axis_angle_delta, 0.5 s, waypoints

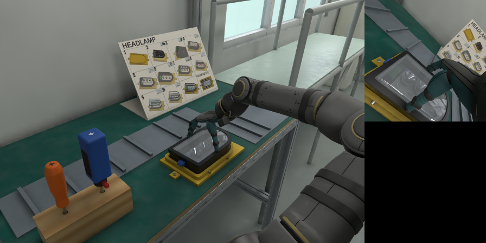R 394 -301 57, 1 10 -100, 100 0 1, 81, tips 13 -13 102, 18 90 104, 3 92 103. Base. Camera -2 215 507, 59 -63 -51, -73 -68 1

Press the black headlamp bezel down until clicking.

position: -0.1 0.1 -1.6; rotation: 0.35 0.93 0.09 1.1; thumb: -0.1 0.1 0.0; index: 0.0 0.1 -0.1; middle: 0.0 -0.1 0.2
base: 0.0 0.0 0.0
